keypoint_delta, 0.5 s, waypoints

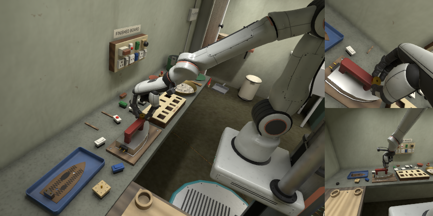R 2 504 668, 0 100 -1, -94 0 35, 18, tips 21 47 175, 34 86 178, 9 86 177, -14 58 82, -30 58 74. Camera 642, 10 56 82, 99 -17 0

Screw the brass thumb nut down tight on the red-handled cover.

R499499500484500499519500502t502518494i498490497m499491496r500502498l500501498
